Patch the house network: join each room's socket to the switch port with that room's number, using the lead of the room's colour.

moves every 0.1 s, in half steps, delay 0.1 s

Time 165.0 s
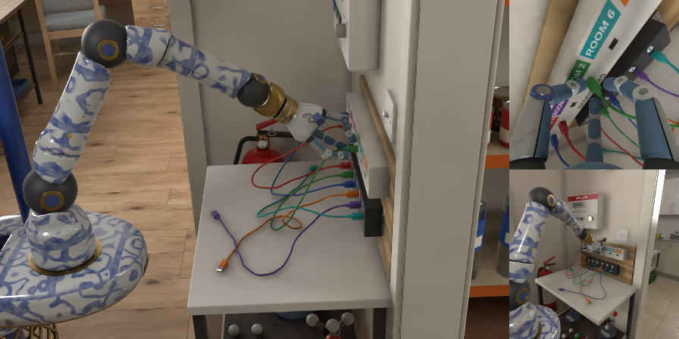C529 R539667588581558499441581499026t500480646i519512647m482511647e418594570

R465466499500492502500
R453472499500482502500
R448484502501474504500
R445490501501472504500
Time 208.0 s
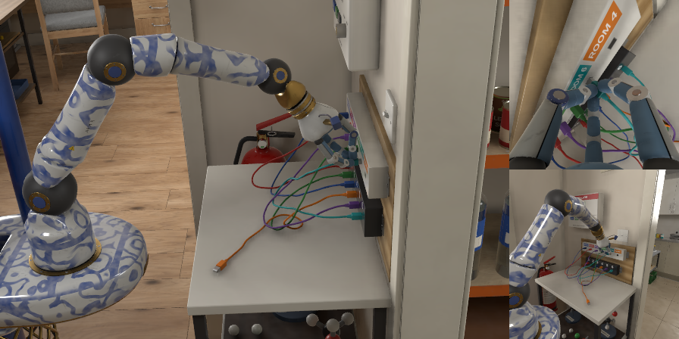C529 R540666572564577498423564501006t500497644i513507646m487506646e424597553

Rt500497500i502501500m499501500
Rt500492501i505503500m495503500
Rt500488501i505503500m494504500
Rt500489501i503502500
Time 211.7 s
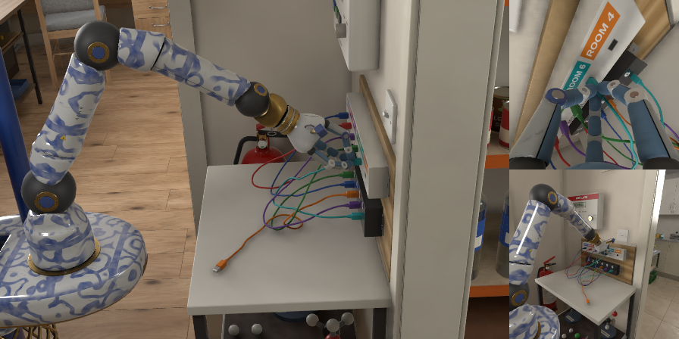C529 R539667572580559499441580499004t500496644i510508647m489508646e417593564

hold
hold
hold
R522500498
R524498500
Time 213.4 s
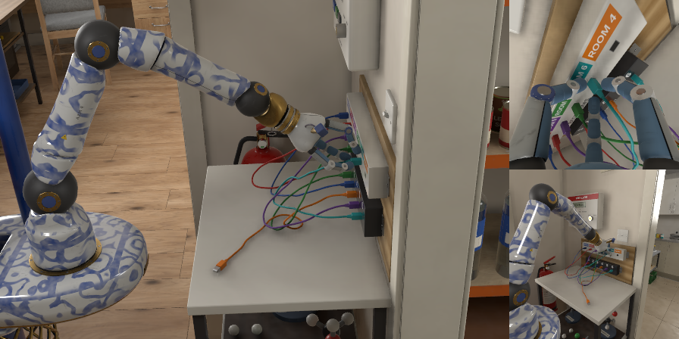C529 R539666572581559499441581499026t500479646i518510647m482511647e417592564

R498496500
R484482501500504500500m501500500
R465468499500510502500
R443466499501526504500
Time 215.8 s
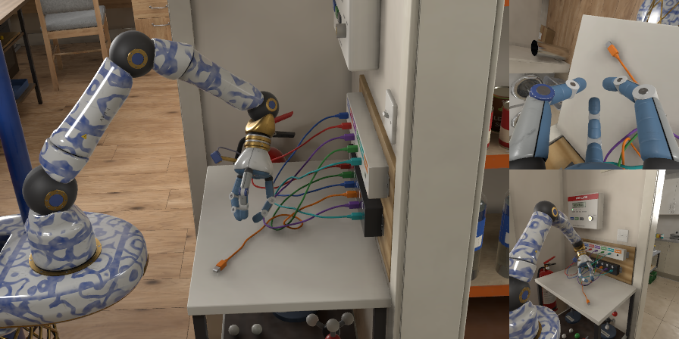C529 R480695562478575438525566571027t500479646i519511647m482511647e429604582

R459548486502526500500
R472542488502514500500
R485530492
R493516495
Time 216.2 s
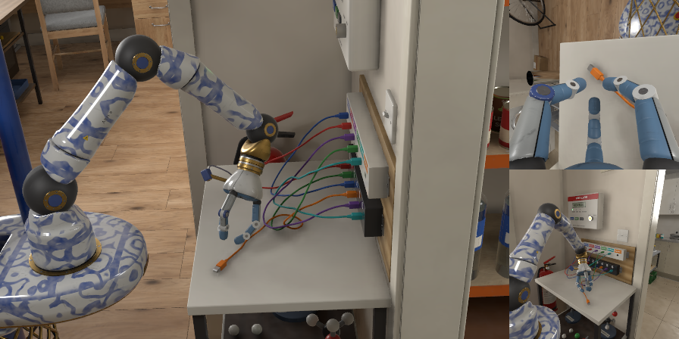C529 R471706560465576445541565564027t500479646i519511647m482511647e431606581

R498504498
hold
hold
R497508492
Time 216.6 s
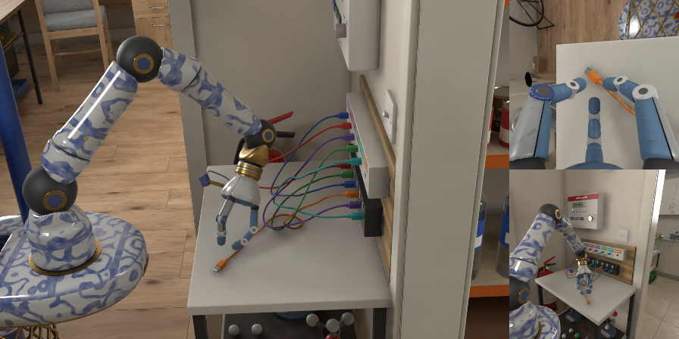C529 R470708559465576446541565565027t500479646i519511647m482511647e432606581

R495518485500498500500
R493522481
R491524479502498498500
R491522481
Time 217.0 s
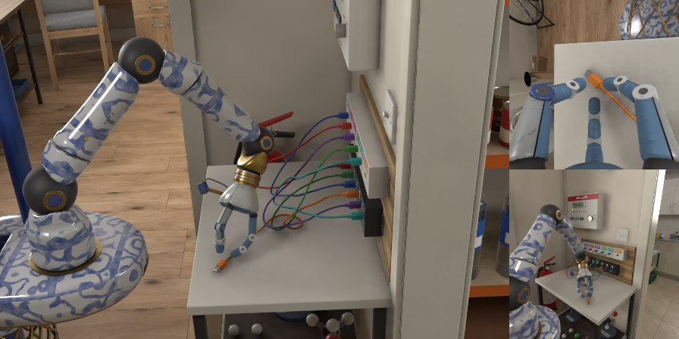C529 R468712556466576445540564565027t500479646i519511647m482511647e433607580

R492518485
R494514491
R497510494
R497506496
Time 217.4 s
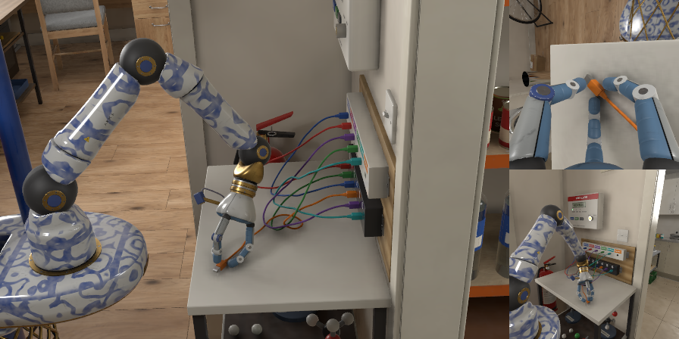C529 R467716553467577446540564566026t500479646i519511646m482511646e434607580

hold
Ri500501501m499501501
Rm499502501
hold
Ri501502501m498503501
R498502500498502500500t500502500i498500501m501501501
Rt500505500i496499500m504499500
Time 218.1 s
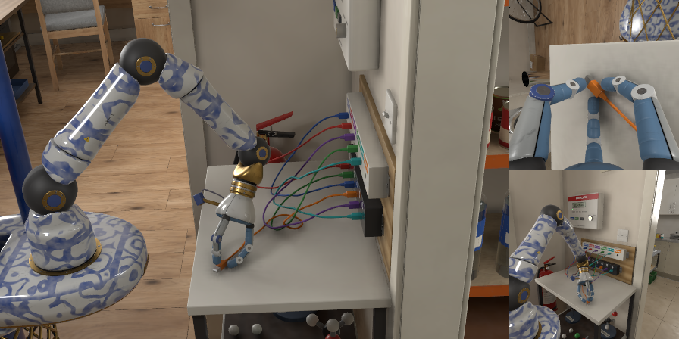C529 R466716553467577446541564566025t500479646i518509646m482509646e434607580

hold
R500502498t500505500i496498500m504498500
Rt500505500i496498500m504498500
Rt500505500i500501500m500501500
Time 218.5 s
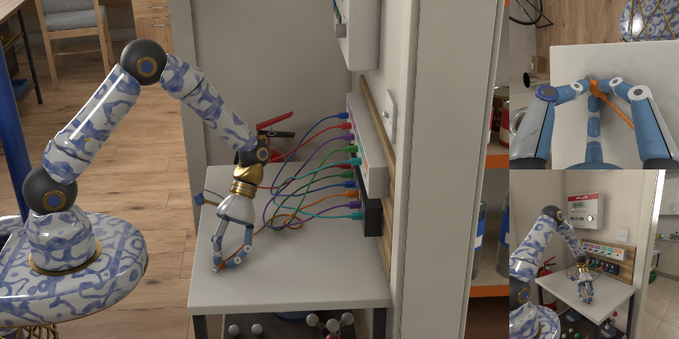C529 R466717553466577445541564565014t500486647i514507647m486507646e434608580

Rt500505500
Rt500505500i501502500m499502500
Rt500505500
Rt500501499i498499499m502499499
Rt500503497i493497497m507497497
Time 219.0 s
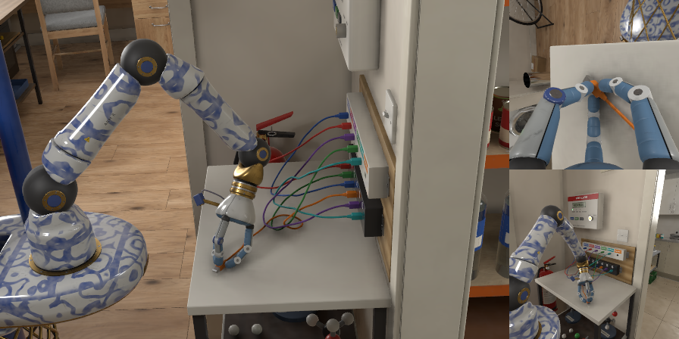C529 R466717553466577445541564565010t500491646i514507646m486507646e434608580

Rt500504497i492496497m508496497
Rt500505498
Rt500504498i492496496m508496496
R500498500t500505497i491496495m509496495
R500490500i489496494m511496494
R500480500
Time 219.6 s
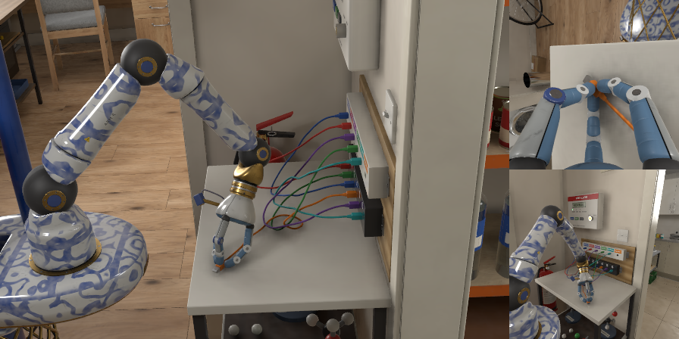C529 R466716553466577445541564565007t500493645i513506646m487506646e434608580

R500468500t500503499
R500462500
R500474500i489497495m511497495
hold
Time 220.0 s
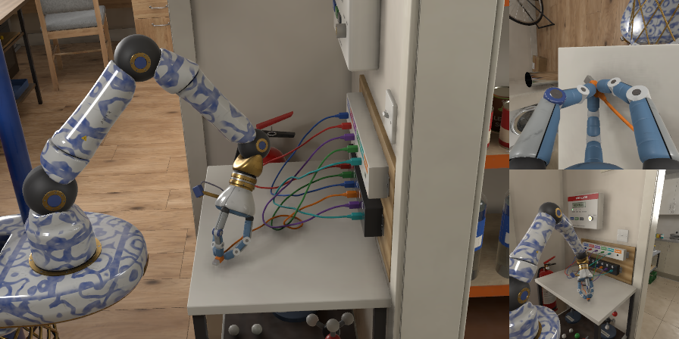C529 R466710553466577446541564565006t500494644i513506645m487506645e431604578

hold
hold
R506480501500496500500i488497494m512497494
R518458501500488500500t500502499
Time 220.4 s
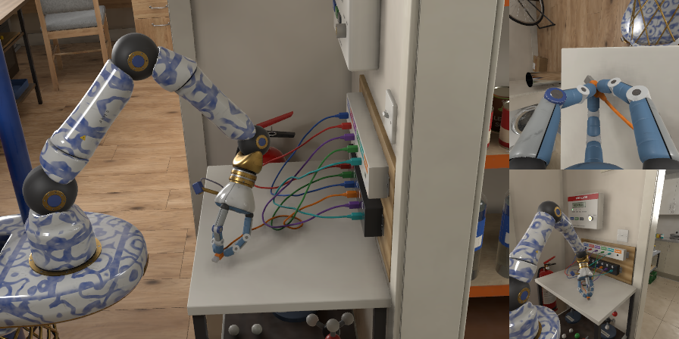C529 R466709553466577445541564565006t500494644i513506646m487506645e430604578

R533448503500474502500
R547448505498458502500
R551452504496450501500
R547458505496450501500
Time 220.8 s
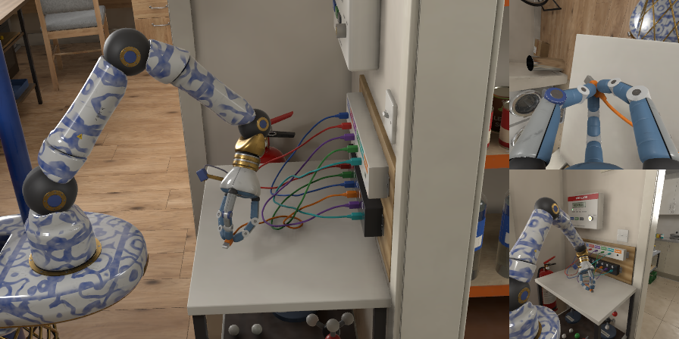C529 R476697553480576438523565573006t500494644i513506646m487506645e425599577

R543464505498450500500i487497494
R543466503498446498500t500501500m513497494
R541466502496446499500
R539466504496448499500
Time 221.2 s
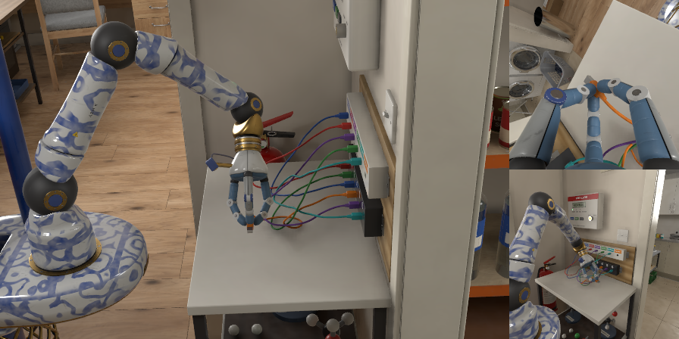C529 R486689554505575434493566575006t500494645i512506646m487506645e418595576

R539468504498448498500
R536468500498448498500
R536468500498448498500
R536470500498448498500m513498494
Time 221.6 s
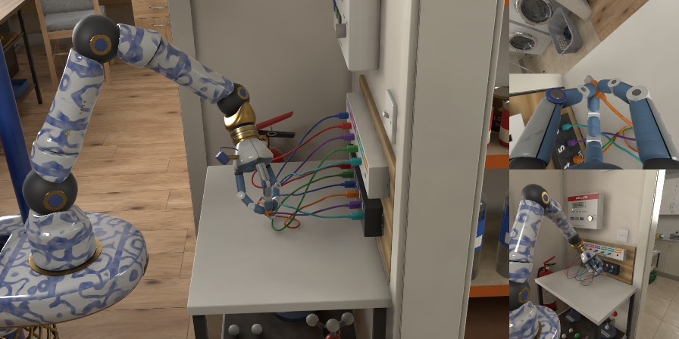C529 R494683555528574438468568566006t500494645i513506646m487506646e412591572

R536468500499446496500
R538466500499446496500i487498494
R540468500498448498500t500500499
R542468499500448498500t500499500
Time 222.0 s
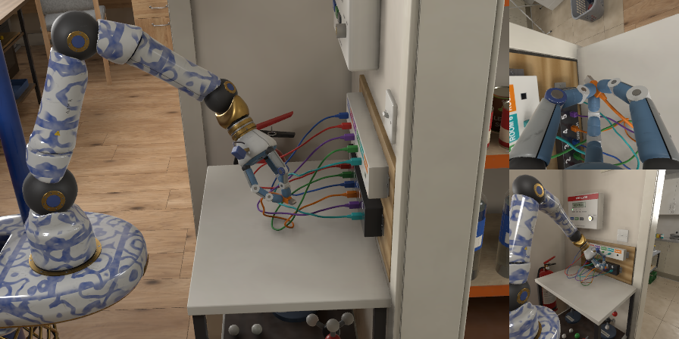C529 R503676555552572454446569548006t500494645i513506646m488507646e404588567

R544466499499448496500
R546464499499448496500
R555470501502448498500
R565474500502452498500
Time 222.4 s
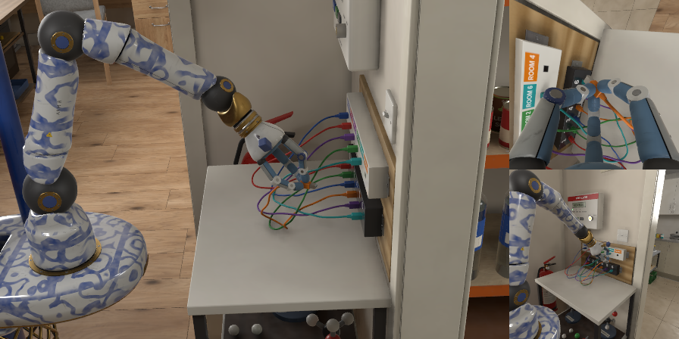C529 R514669556567571477432570522007t500494644i512507646m488507646e401586561

R568484497501460496500
R562498496501472496500e546518448
R546508499502486498500e542518457
R534510499
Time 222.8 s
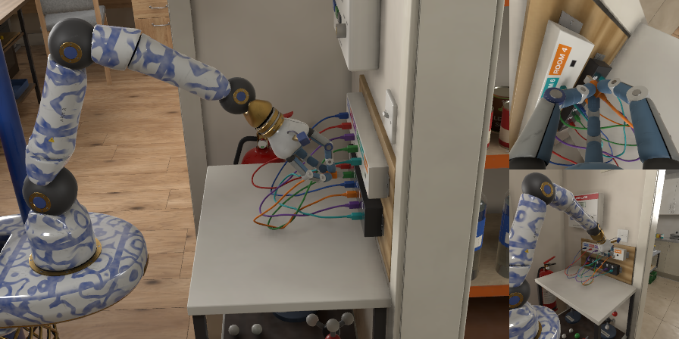C529 R529666556572570498430572500007t500494644i512507646m488507646e411590551

R518506501
R506502499
hold
hold
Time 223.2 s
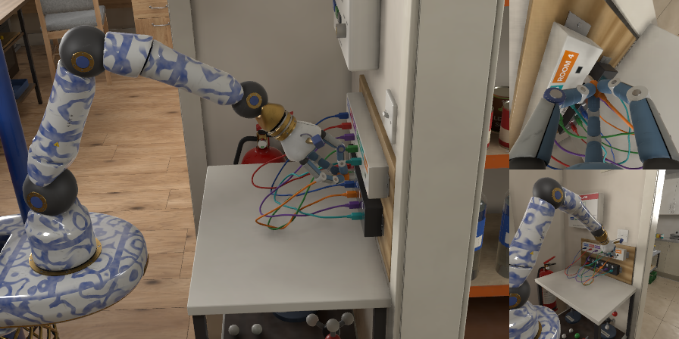C529 R532667556572569499431572500007t500494644i512507646m488507646e413591550

hold
R513500504503496506500
R523498504504494510500e528518463
R524500500e525516470
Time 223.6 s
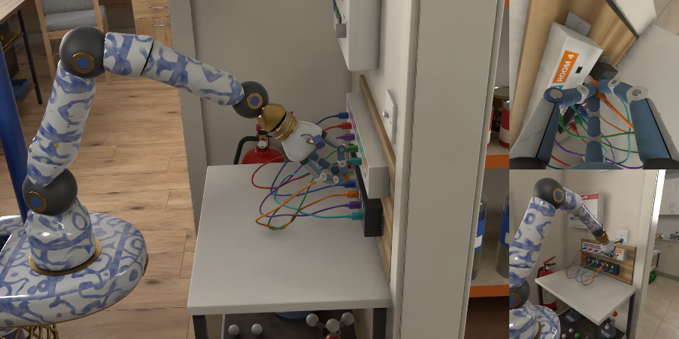C529 R534667557570571501429570500007t500494644i512507646m488507646e416593546

R518498499500500502500e518512485
R514498502e515510492
R512500500e513508492
R512500500e511508492
